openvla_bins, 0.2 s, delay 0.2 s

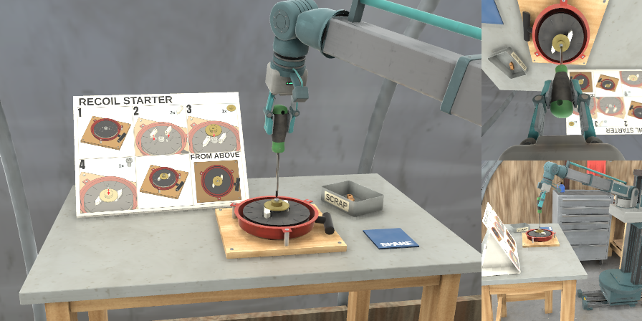R 81 -74 1053, -8 82 56, -97 7 -24, 32. Camera 1341, 1 -96 -29

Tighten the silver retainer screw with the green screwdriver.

128 128 128 129 43 101 1
